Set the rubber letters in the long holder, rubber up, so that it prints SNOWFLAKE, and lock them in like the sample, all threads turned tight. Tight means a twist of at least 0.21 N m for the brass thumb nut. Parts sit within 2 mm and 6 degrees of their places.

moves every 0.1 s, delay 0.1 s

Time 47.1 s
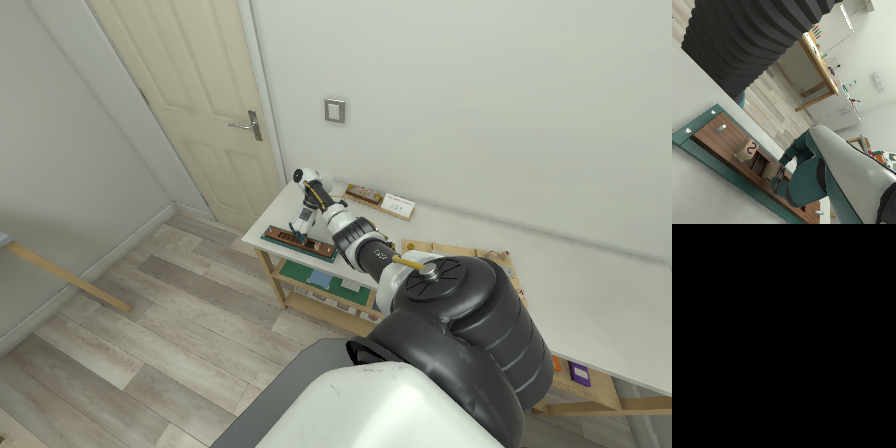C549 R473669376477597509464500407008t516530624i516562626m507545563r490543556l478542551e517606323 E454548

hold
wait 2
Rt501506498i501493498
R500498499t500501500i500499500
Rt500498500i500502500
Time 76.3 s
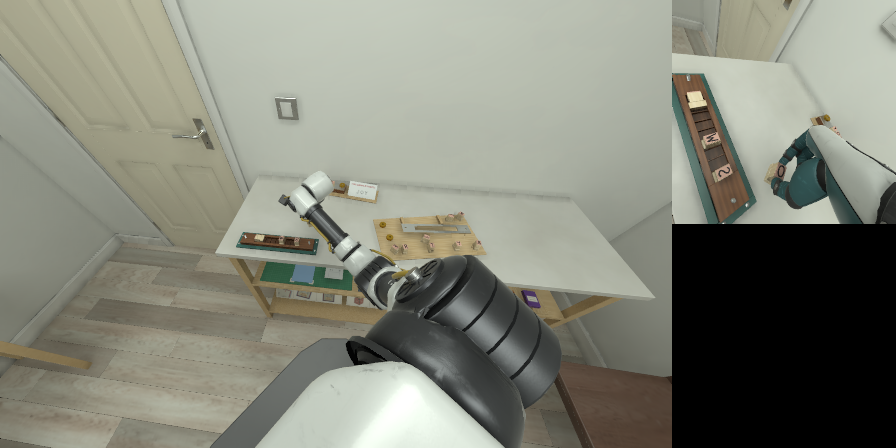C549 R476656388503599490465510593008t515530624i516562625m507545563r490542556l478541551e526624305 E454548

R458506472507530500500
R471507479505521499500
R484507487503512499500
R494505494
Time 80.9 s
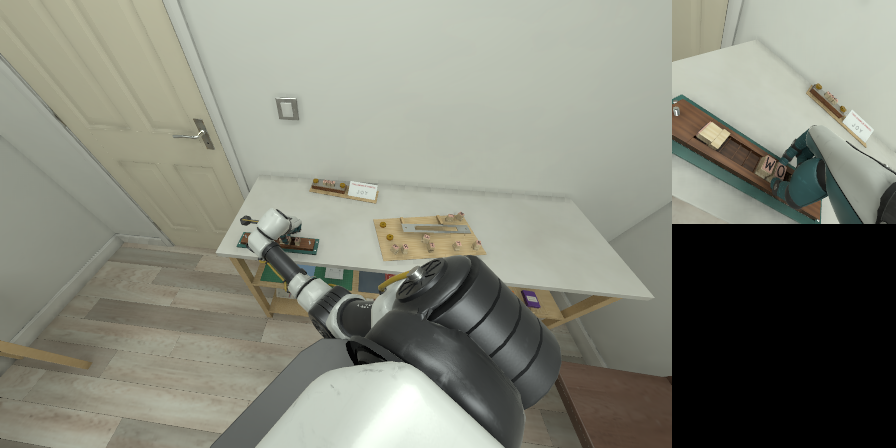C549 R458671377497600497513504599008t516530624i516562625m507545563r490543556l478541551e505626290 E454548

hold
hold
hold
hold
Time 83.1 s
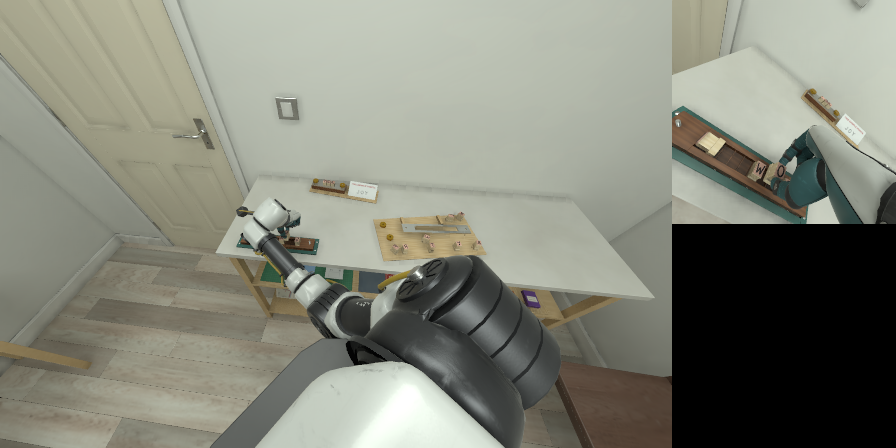C549 R458662377497600496513505599008t516530624i516562625m507545563r490543556l478541551e504625291 E454548

R500502499501498499500
R500503499
R500503498
R500504499
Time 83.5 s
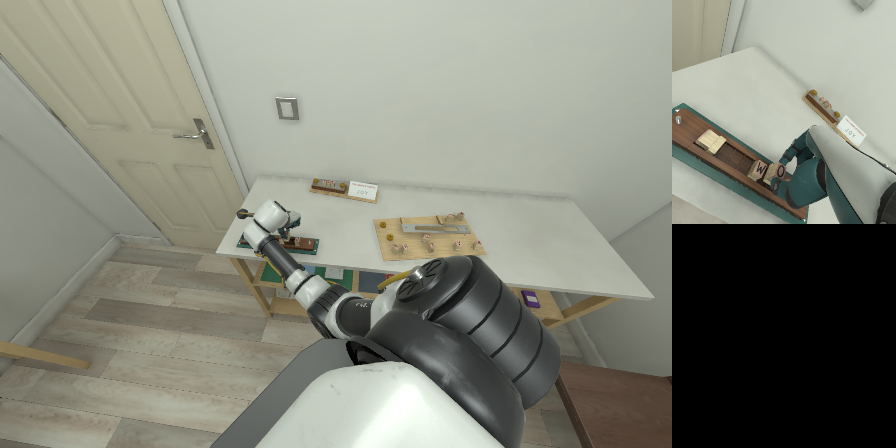C549 R458663377498600497511504599008t516530624i516562625m507545563r490543556l478541551e504626290 E454548

R500504499
R500504499
R500504498
R500504498
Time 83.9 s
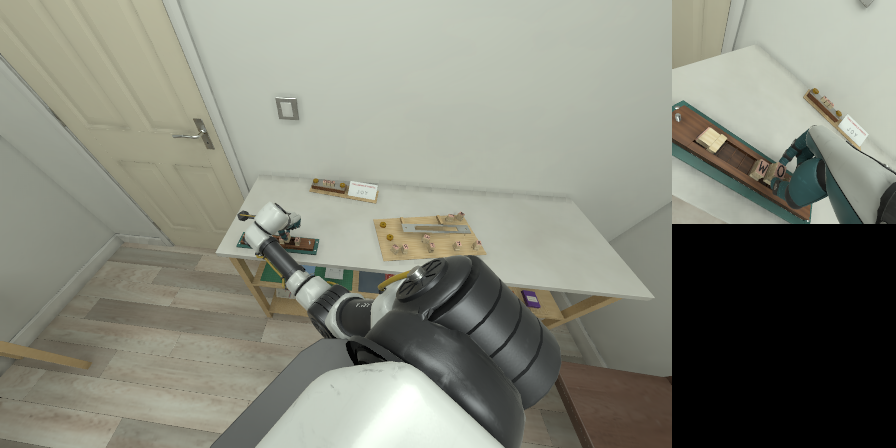C549 R458666377498600497512504599008t516530624i516562625m507545563r490543556l478541551e504626290 E454548

R500504499
R500504499
R500504499
R500504498
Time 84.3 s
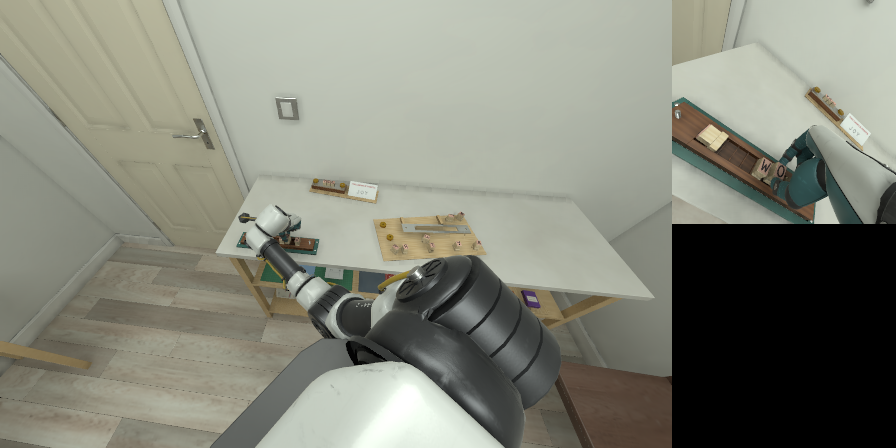C549 R458668377498600497511504599008t516530624i516562625m507545563r490543556l478541551e504626290 E454548

R500498499
hold
hold
R500498499
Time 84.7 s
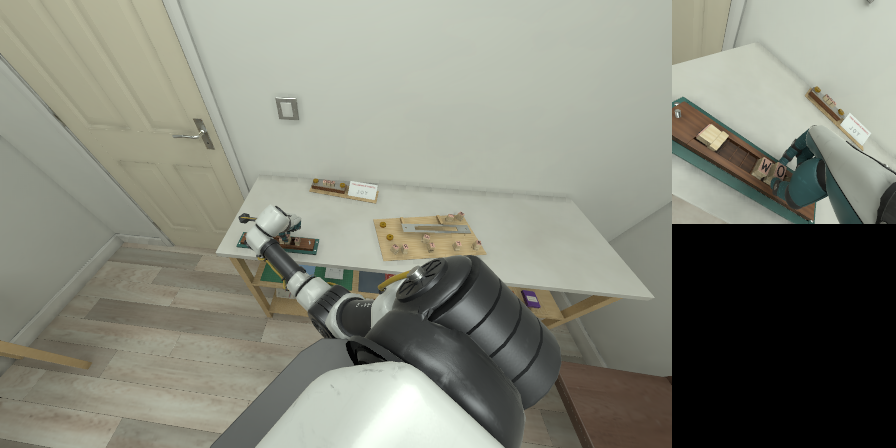C549 R458668377498600497512504599008t516530624i516562625m507545563r490543556l478541551e504626290 E454548

hold
hold
hold
R500500499501500500500
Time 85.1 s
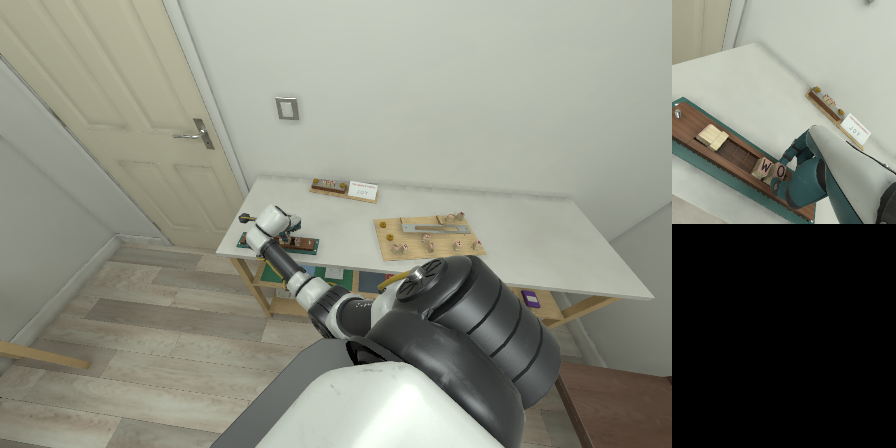C549 R458668377498600497511504599008t516530624i516562625m507545563r490543556l478541551e504626290 E454548

R500502499
R500503498
R500503499
R500503499
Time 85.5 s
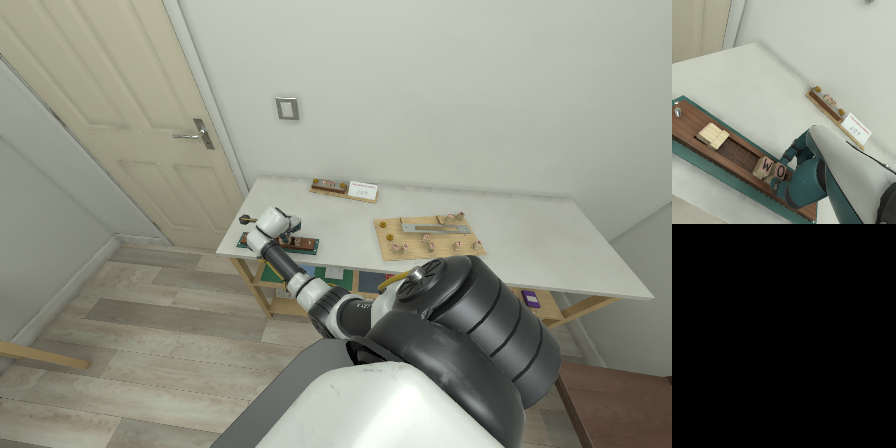C549 R458669377498600497511503599008t516530624i516562625m507545563r490543556l478541551e505626290 E454548

R500498499
hold
hold
hold
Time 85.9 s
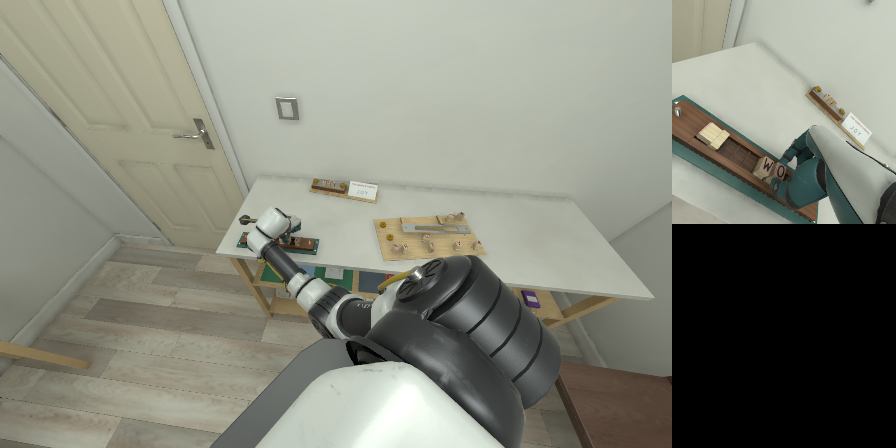C549 R458669377498600497511503599008t516530624i516562625m507545563r490543556l478541551e505626289 E454548

hold
hold
R500497499
R501490499
R501482499500501501500
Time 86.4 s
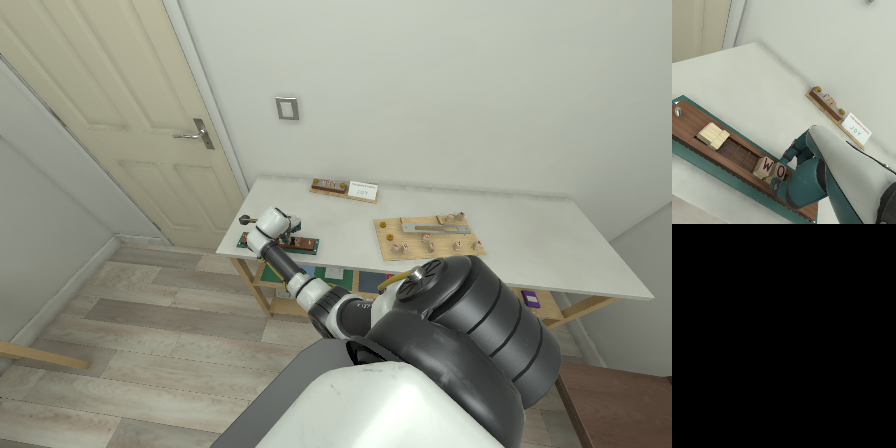C549 R458669377498600497511503599008t516530624i516562625m507545563r490543556l478541551e505626289 E454548

R500478499
R500481499
R500488499
hold
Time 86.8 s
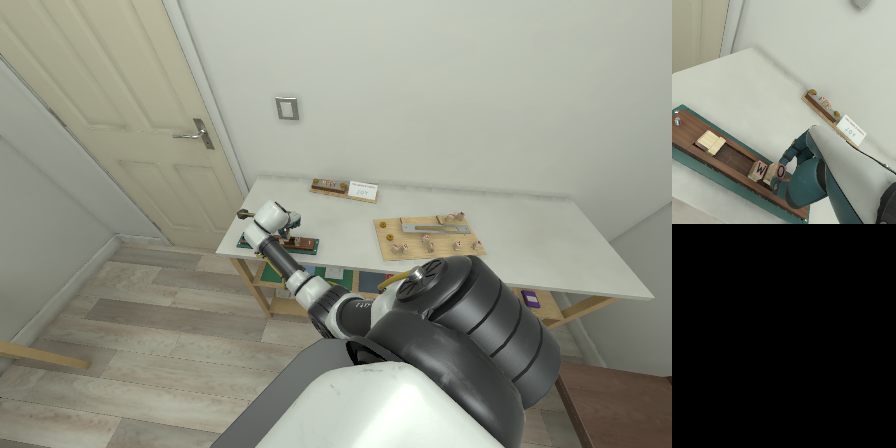C549 R458663377497600497512503599008t516530624i516562625m507545563r490543556l478541551e504626290 E454548

hold
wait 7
R500500498499499499500
R500501498
R500503499
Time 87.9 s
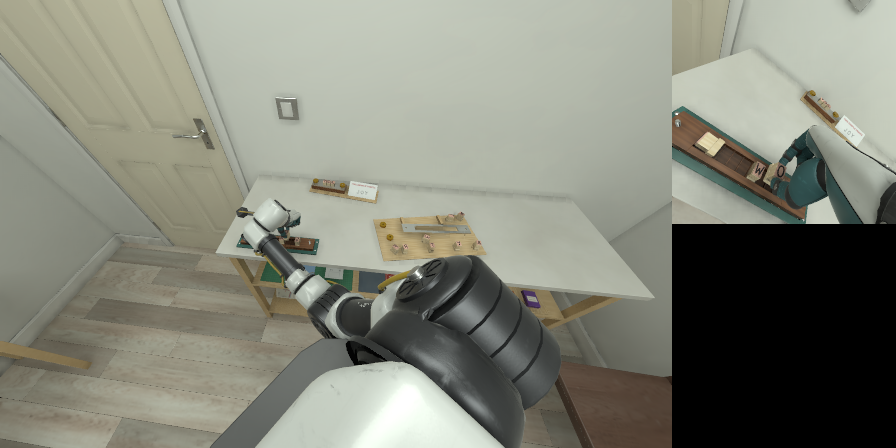C549 R458662377498600496512504599008t516530624i516562625m507545563r490543556l478541551e504626290 E454548

R500503499
R500504499
R500504499
R500504499t500512497i501491497
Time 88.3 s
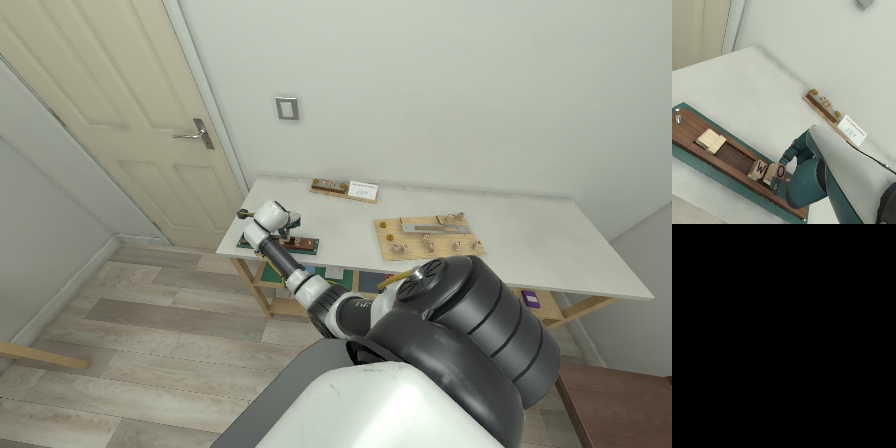C549 R458664377498600496511504599008t516530624i516562625m507545563r490543556l478541551e504626290 E454548

R500504498
R500504498
R500505498
R500504499
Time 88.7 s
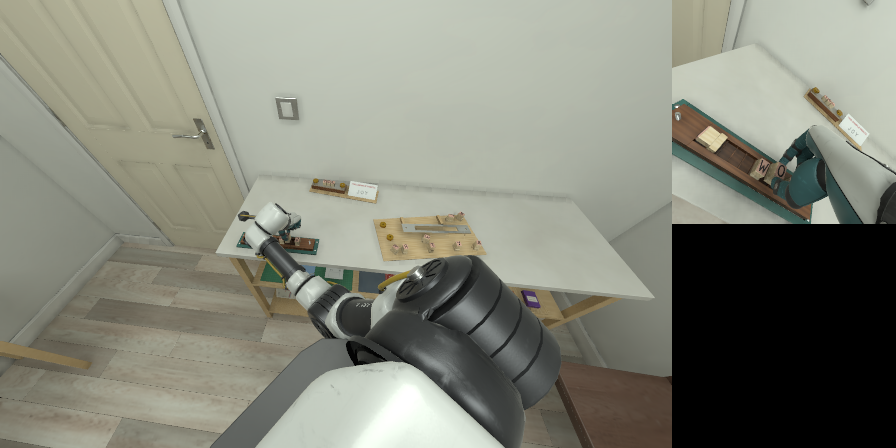C549 R458666377498600496512504599008t515531624i515563625m507545563r490543556l478541551e504626290 E454548

R500504499
R500504499
R500498499
hold
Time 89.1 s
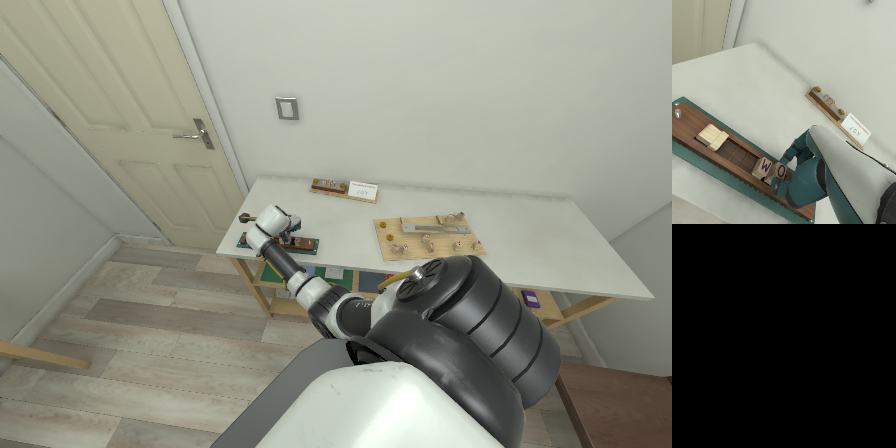C549 R458668378498600496511504599008t515530624i515562625m507545563r490543556l478541551e504626290 E454548

hold
hold
hold
hold
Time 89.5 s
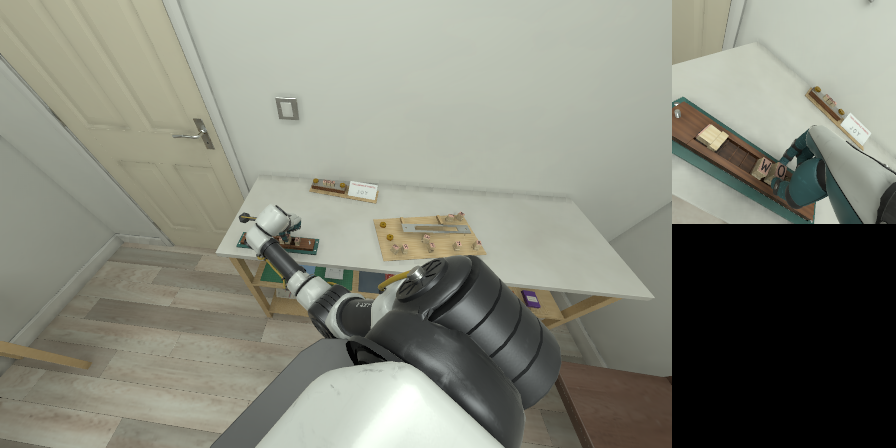C549 R458668377498600496511504599008t515530624i515562625m507545563r490543556l478541551e504626290 E454548

hold
R500500499
R500502499
R500503499
R500498499
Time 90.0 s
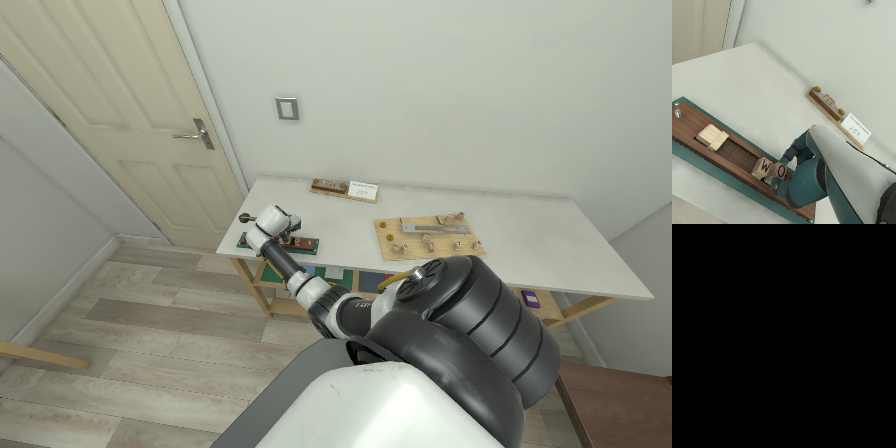C549 R458668377498600496511504599008t515530624i515562625m507545563r490543556l478541551e504626290 E454548

hold
hold
hold
hold
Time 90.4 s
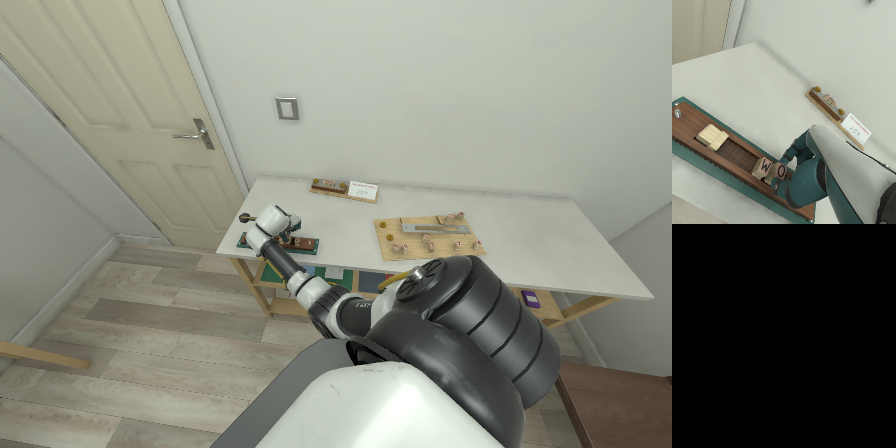C549 R458668377498600496511504599008t515530624i515562625m507545563r490543556l478541551e504626290 E454548

hold
R500491499
R500485499
R500482499
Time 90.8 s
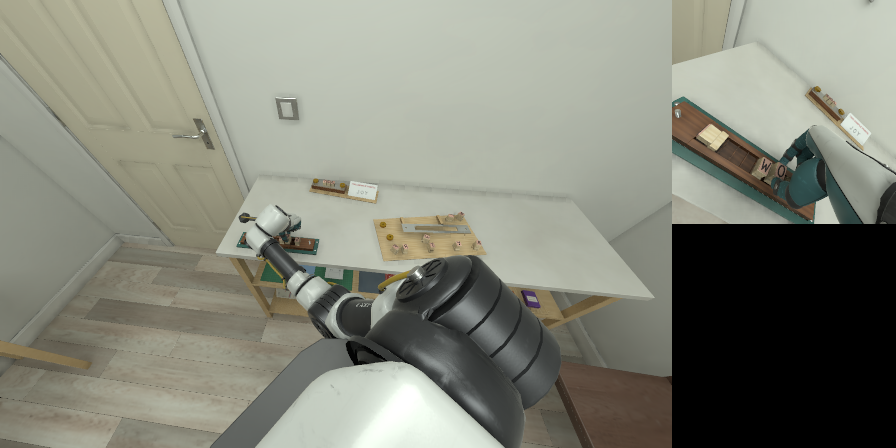C549 R458667377498600496511504599008t515530624i515562625m507545563r490543556l478541551e504626290 E454548

R500484499
hold
R500494499
hold
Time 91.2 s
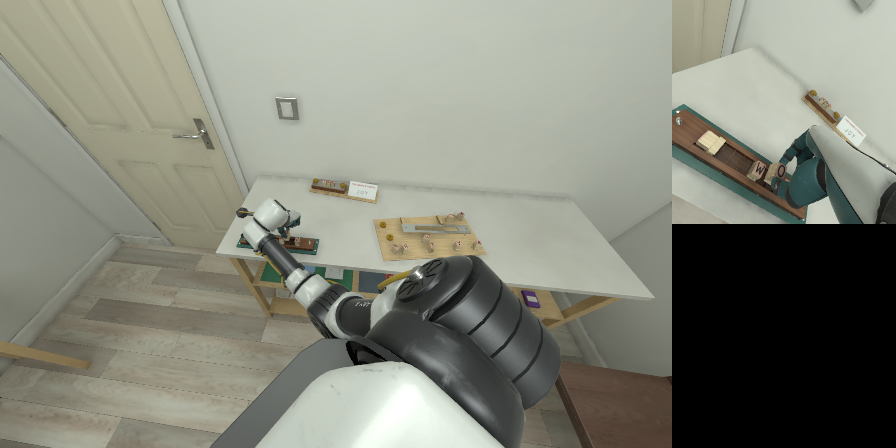C549 R458662377498600496511504599008t515530624i515562625m507545563r490543556l478541551e504625291 E454548

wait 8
R499499498500501501500
R499500498501501502500
R499502498
R500503498
